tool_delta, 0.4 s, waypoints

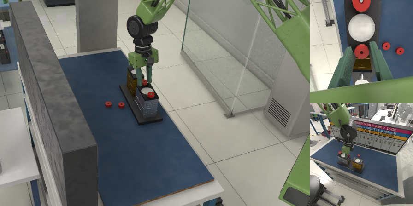R 36 836 1188, 11 98 -16, -82 0 -58, 34. Base. Camera 973, 6 62 79, 100 -9 0

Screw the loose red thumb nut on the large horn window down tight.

R498499502502485488500 B500500500
